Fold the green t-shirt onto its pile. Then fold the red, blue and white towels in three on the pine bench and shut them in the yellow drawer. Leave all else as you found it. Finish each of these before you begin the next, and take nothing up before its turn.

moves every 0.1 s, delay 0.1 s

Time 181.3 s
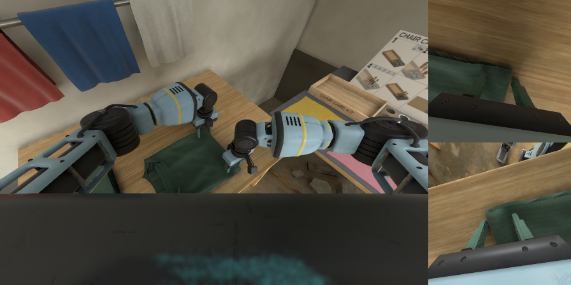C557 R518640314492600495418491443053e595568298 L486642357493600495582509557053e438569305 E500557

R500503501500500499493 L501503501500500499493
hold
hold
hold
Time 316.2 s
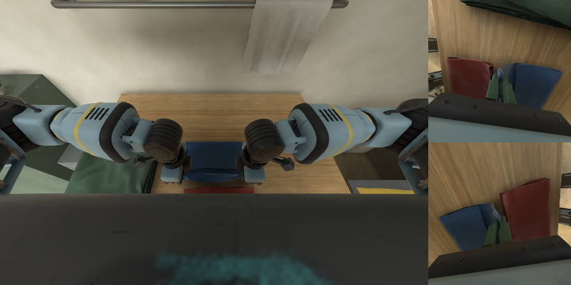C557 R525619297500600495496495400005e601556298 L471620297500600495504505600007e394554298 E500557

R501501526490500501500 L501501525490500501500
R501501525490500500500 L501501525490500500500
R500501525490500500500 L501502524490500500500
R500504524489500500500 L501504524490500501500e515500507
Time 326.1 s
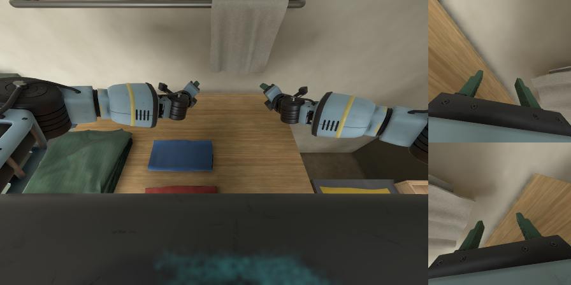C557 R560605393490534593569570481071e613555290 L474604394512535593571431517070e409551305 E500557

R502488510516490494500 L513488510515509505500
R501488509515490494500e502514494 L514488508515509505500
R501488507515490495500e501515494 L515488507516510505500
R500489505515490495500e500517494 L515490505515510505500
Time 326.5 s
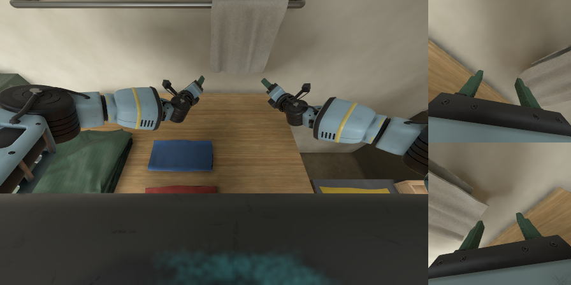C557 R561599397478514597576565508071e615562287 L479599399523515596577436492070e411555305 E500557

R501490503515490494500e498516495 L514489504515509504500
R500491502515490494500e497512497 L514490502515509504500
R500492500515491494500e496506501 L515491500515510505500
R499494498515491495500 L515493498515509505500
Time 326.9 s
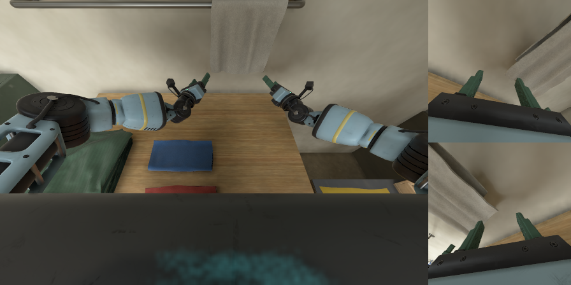C557 R562595399465495594578554532071e614568286 L485595400536495593578446467070e414559305 E500557

R499491497515491495500 L514492496514508504500
R498495495512491496500 L513495495512507504500
R499496494509493497500 L509496495509506503500
R500497495506496498500 L506498496506504502500
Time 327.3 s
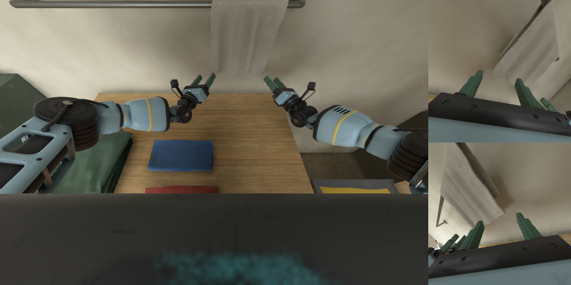C557 R561592398452480586576540552071e612568287 L491592399548480586576460449070e418562305 E500557

R500498497504498498500 L504498497504503501500
R500500499502499499500 L502499498
hold
hold
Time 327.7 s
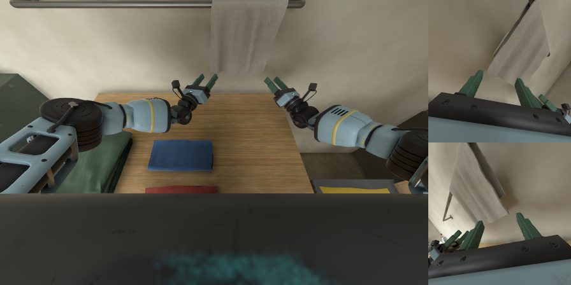C557 R561591396448476582574534557071e611568288 L494592397552476582574465442070e419563305 E500557

hold
R497499504 L502500504
R493499510 L503500508
R489499515 L506500512
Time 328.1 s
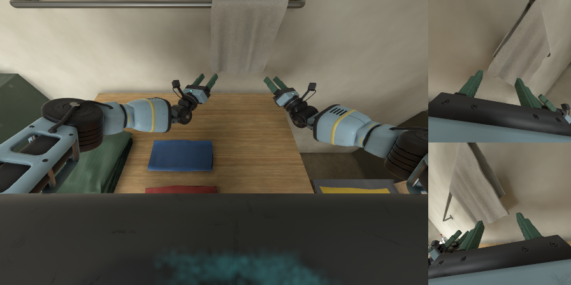C557 R560591397448476582574535557071e611568288 L494592399552476582574465442070e420563306 E500557

R487499518 L507500515501499500500
R487498518 L508499516
R488497517 L509498516
R490496516 L509497515
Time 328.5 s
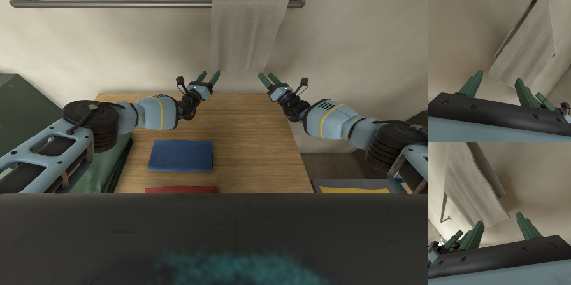C557 R555591405448476582574535558071e603569294 L497591405552475582574466443070e428565306 E500557

R491496514 L509496514
R493497511 L507496511
R495497507 L506497508
R498498504
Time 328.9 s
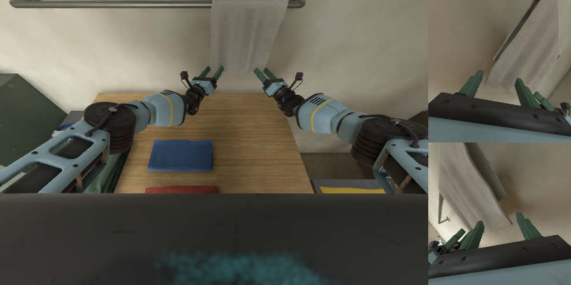C557 R551589410448476582574535558071e595568298 L500590410552475582574465443070e437566306 E500557

hold
hold
hold
R500499502500500500492 L500500500500500500492
R499499503
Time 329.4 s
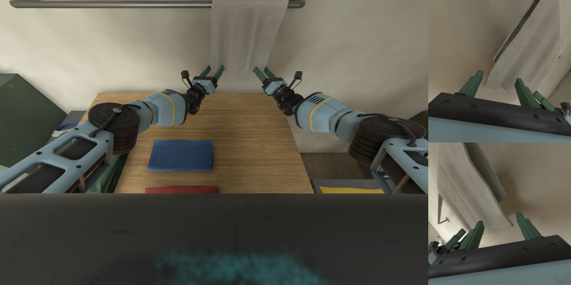C557 R551589411448476582574535557071e594568298 L501590411551475582575465443070e440567306 E500557

R498499503500500500492 L500500500500500500492
hold
R499500501500500500492 L500500500500500500492
hold
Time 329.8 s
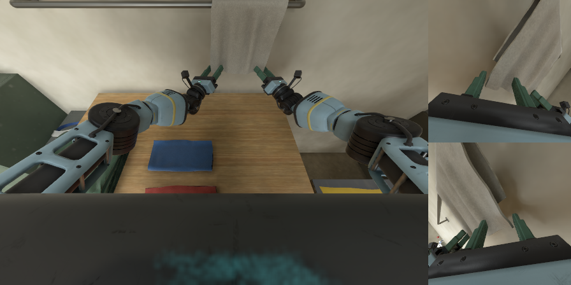C557 R551588412448476582574535557055e593568299 L501590411551475582575465443056e440567306 E500557

R499500500500500500492 L500500500500500500492
hold
R500500500500500500492 L500500500500500500492
hold
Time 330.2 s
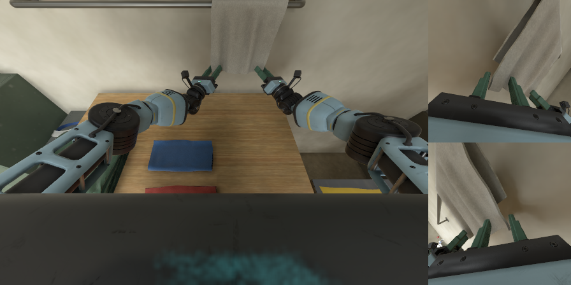C557 R550588412448476582574535557039e592568299 L501590411551475582575465443040e440567306 E500557

R500500500500500500492 L500500500500500500492
hold
R500500500500500500492 L500500500500500500492
hold
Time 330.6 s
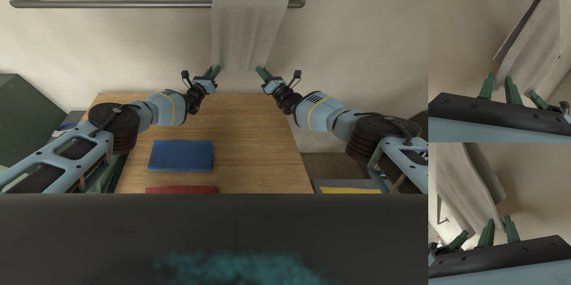C557 R550588412448476582574535557023e592568299 L501590411551475582575465443024e440567306 E500557

R500500500500500500494 L500500500500500500493
hold
R500500500500500500497 L500500500500500500497
hold
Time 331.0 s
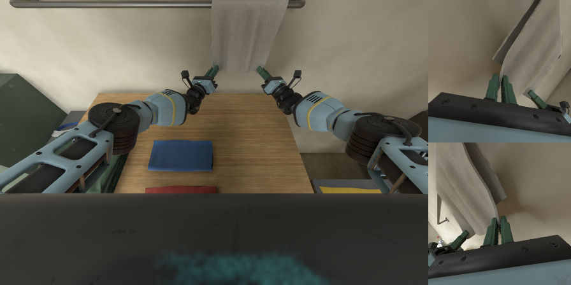C557 R550588412448476582574535557008e592568299 L501590411551475582575465443009e440567306 E500557

R500500500500500500497 L500500500500500500497
hold
hold
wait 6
R500500497 L500500498
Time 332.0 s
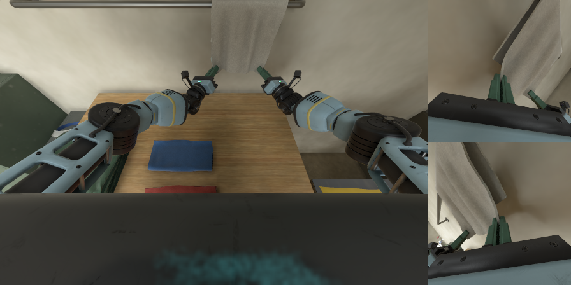C557 R550588412448476582574535557003e592568299 L501590411551475582575465443003e440567306 E500557

R500499493 L500499494
R501498487 L499498488e481490503
R501497481 L498497482e474488503
R501495474 L499495475500501501500e468489502
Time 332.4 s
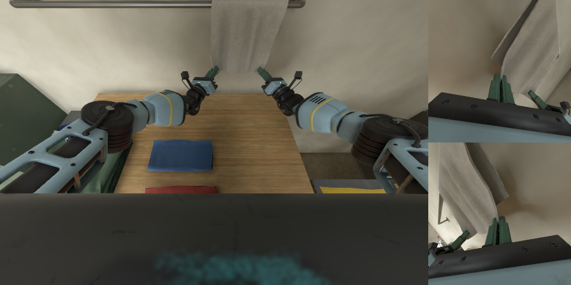C557 R550588409448476582574535557003e597568297 L501589408551475582575465443003e435565306 E500557

R501491468 L499491470e466489500
R501487464 L498488466e466487498
R501484463 L499485464500501500500
R500482464499499500500 L499483465498501500500
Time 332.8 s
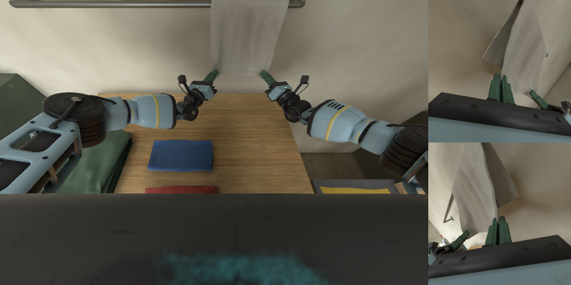C557 R551584396449476582575535557003e611567288 L500586396552476582575466443003e421560307 E500557

R500479465497499500500e528489476 L499480466497500500500
R500475466496499500500e526485477 L500475467496500500500
R500470468496500500500e524484477 L501471468496500500500
R500468470496500500500e522482479 L501468470496500500500
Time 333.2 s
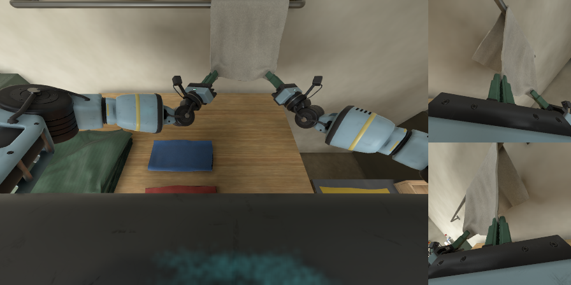C557 R551575381448479583574537556003e624563278 L500577381552479583575463444003e409553305 E500557

R500465472496500500500e519478481 L501466472495500500500
R500462476495500500500e516475483 L501464475495501500500
R500461480495500500500e513473486 L501461479496500500500
R501464484495499500500e511473488 L501463483495500500500
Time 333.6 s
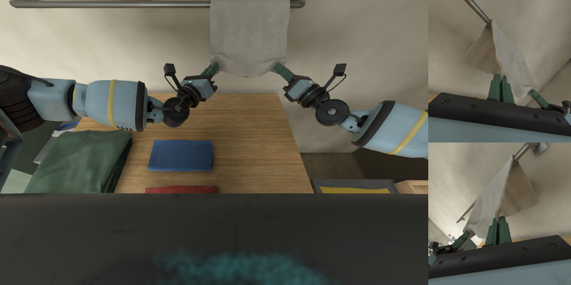C557 R551560369448485584575540553003e632554269 L500562369552485584574460446003e402541303 E500557

R501462487496500500500 L502463486495500500500
R501459489496500500500 L501461489496500500500e495466493
R501459490496500500500 L500459490496500499500
R501458492496500501500 L501457491496500499500
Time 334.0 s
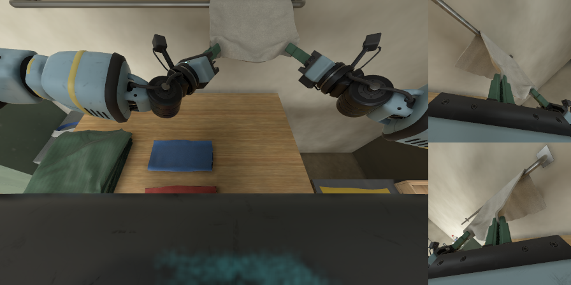C557 R551544363448490585575543551003e636542264 L500546363552490585574457449003e399528301 E500557

R502458493495501500500 L502459491495500500500
R502457495496500500500e501480494 L501457494496500500500e500464487
R502456496496500500500e498466492 L501457495496499500500e500478493
R501458499495501500500e499473495 L501458498496499500500e501467485
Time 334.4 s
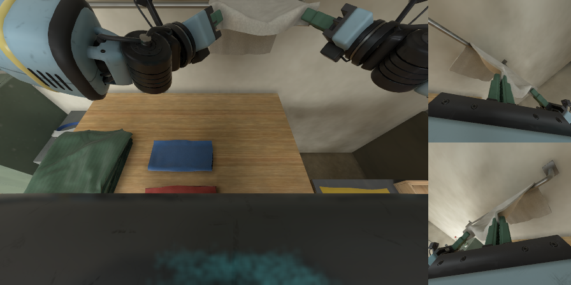C557 R552525359448495585575546548003e637530261 L501527359552495585574453452003e398513296 E500557

R501453500496501500500e493458492 L500455500496500500500
R501462502494500500500e491460493 L500463502494500500500
R503448502497501500500e489457491 L501453501496500500500
R502457503495501500500e489467494 L501459502495500500500
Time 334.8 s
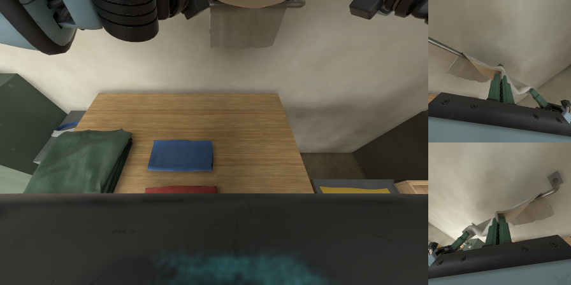C557 R552508359448501585574549545003e634515258 L501509359552501585574450455003e399499289 E500557

R502456503496501501500e488471496 L501458503496500500500e506479487
R502457504496501501500e488476499 L501458503496500500500e506487492
R501457504496501500500e489483504 L501458502496500500500e507492496
R500458503496500500500e490491510 L502458502496500500500e508494499
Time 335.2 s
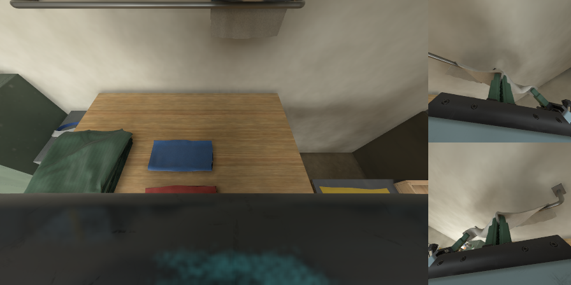C557 R553489361448506585575552542003e629502256 L502491360552506585574448458003e401490284 E500557

R500457502496500501500e490494514 L502456501497500499500e510496502
R501458503496501501500e488495516 L502457501497500499500e512498505
R501458503497501500500e486494518 L502459502497500500500e515499506
R500458502497500500500e483492519 L501458502497500500500e518494503
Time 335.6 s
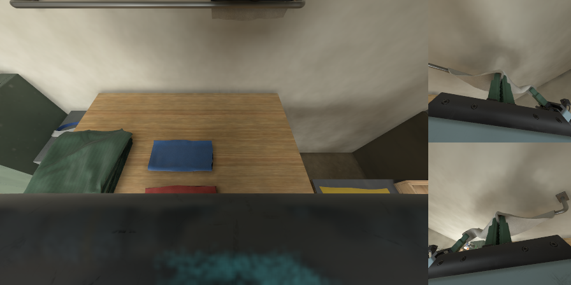C557 R553471361448511585574555538003e625499262 L502472361552511584574445461003e406488284 E500557

R500459502497500500500e481491519 L501459501497500500500
R500462501497501501500e480491519 L501461500497499500500e521492501
R501466501498501501500e480492517 L501465500498499500500e522495503
R501473502498501500500e481493514 L501474502498500500500e519495501
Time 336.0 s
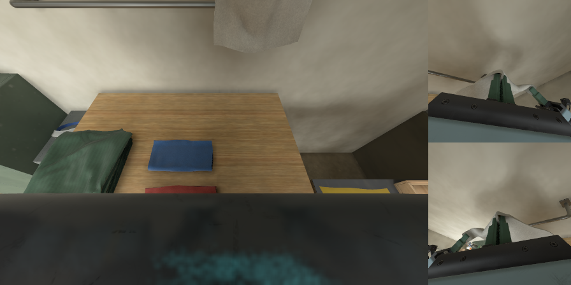C557 R553454362448515584574556536003e617496270 L503455362552515584574444464003e414485285 E500557

R500480502498500500500e484494512 L501479501
R500485500e489494507 L500484500
R501491500 L500491499
L500497501499499499500
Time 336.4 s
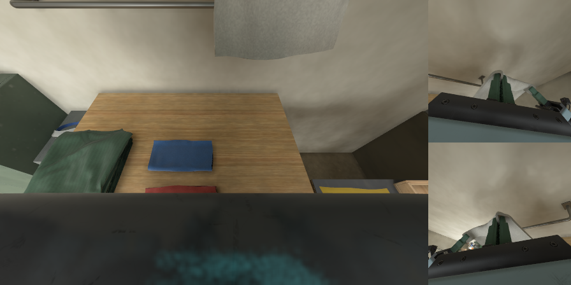C557 R553444362448517584574557535003e610493275 L503446362552517583574443465003e421482284 E500557

R500498500 L500498500
hold
hold
hold
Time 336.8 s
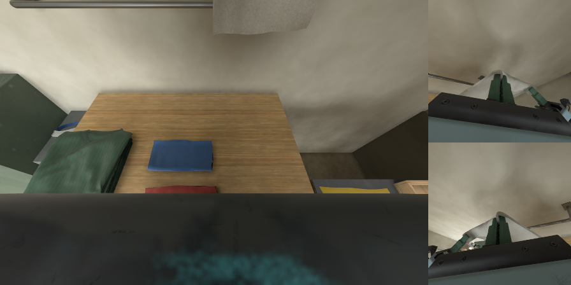C557 R553443362448517584574557535003e609492275 L503445362552517584574442466003e421482284 E500557

hold
hold
hold
hold
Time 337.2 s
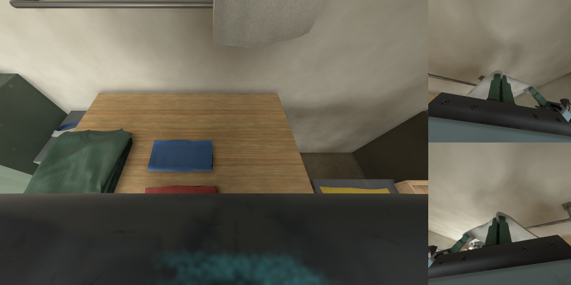C557 R553443362448517584574557535003e609492275 L503445362552517584574442466003e421482284 E500557

hold
hold
hold
hold
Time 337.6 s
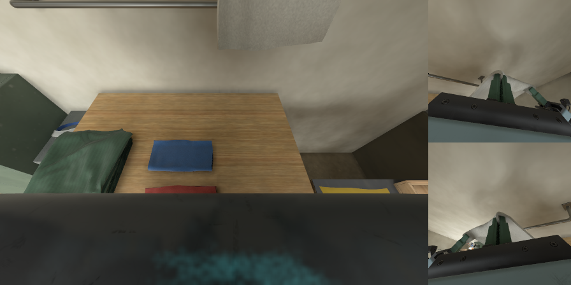C557 R553443362448517584574557535003e609492275 L503445362552517584574442466003e421482284 E500557

hold
hold
hold
hold
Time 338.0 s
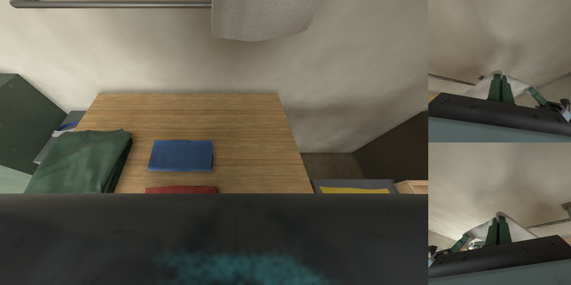C557 R553443362448517584574557535003e609492275 L503445362552517584574442466003e421482284 E500557

hold
hold
hold
hold
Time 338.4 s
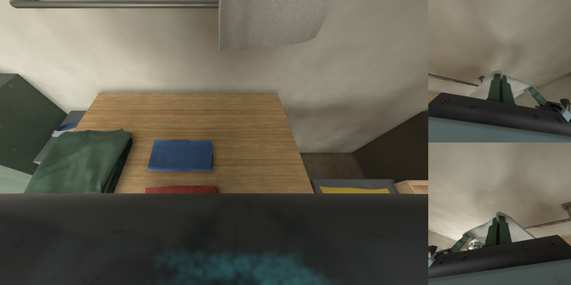C557 R553443362448517584574557535003e609492275 L503445362552517584574442466003e421482284 E500557

hold
hold
hold
hold
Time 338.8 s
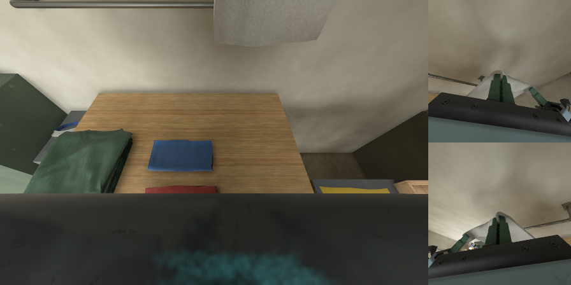C557 R553443362448517584574557535003e609492275 L503445362552517584574442466003e421482284 E500557

hold
hold
hold
hold
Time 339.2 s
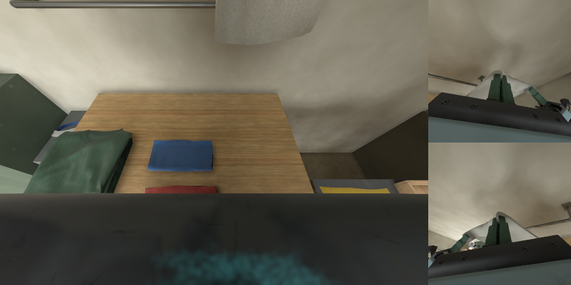C557 R553443362448517584574557535003e609492275 L503445362552517584574442466003e421482284 E500557

hold
hold
hold
hold
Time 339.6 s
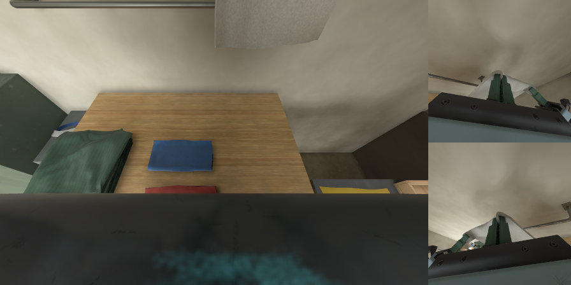C557 R553443362448517584574557535003e609492275 L503445362552517584574442466003e421482284 E500557

hold
hold
hold
hold
